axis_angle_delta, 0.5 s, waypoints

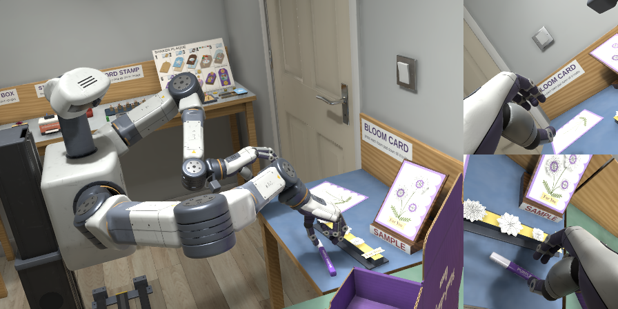R 575 -282 60, 0 0 -100, 98 -19 0, 28, tips 15 25 124, 24 67 125, 6 69 125, -10 40 66, -22 39 59. L 538 -29 150, 76 0 -64, -64 0 -76, 42, tips 15 -18 124, 21 -75 126, 4 -76 125, -12 -76 122, -28 -77 109. Base. Camera 129 -1267 757, 22 90 -38, 95 -29 -13

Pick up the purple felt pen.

right position: 0.0 0.0 -1.6; rotation: 0.16 -0.97 0.20 0.2; gripper: 1.5; thumb: 0.1 1.0 -0.2; index: 0.0 -0.5 -0.1; middle: 0.0 -0.7 -0.1; ring: 0.0 0.0 -0.2; little: 0.0 0.0 -0.1
left position: 1.3 0.4 -0.4; rotation: -0.02 -1.00 -0.01 8.0; gripper: 4.1; thumb: 0.0 -0.1 0.0; index: 0.0 0.0 0.0; middle: 0.0 0.3 0.0; ring: 0.0 0.0 0.0; little: 0.0 0.0 0.0
